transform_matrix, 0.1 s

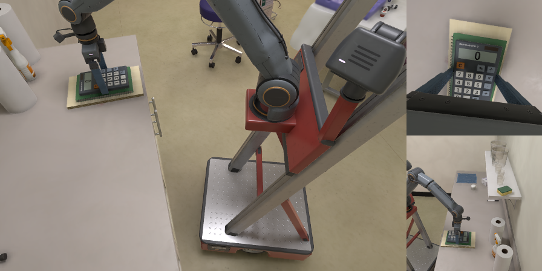R 686 -96 42, 0 1 -100, 34 -94 -1, 128. Camera 221 636 698, 7 -60 -80, -99 -10 -1
matrix: 0.939 0.344 0.004 0.686 0.344 -0.939 0.009 -0.096 0.007 -0.007 -1.000 0.042; gripper: 0.128

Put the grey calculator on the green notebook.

matrix: 0.939 0.343 0.007 0.684 0.343 -0.939 0.008 -0.096 0.009 -0.005 -1.000 0.071
